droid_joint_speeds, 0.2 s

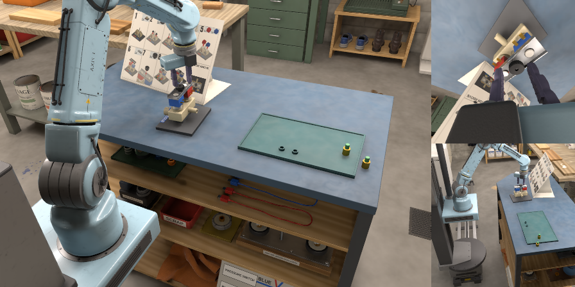R joints -15 29 -21 96 -6 67 95, 575 6 153, 0 0 -100, -84 55 0, 38. Torso joints 463. Base. Camera -338 -541 675, 72 36 -59, 42 -90 -3

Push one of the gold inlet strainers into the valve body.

[0.48, -0.09, 0.02, 0.10, 0.31, -0.14, -0.39, 0.48, 0.000, 0.000, 0.000, 0.00]
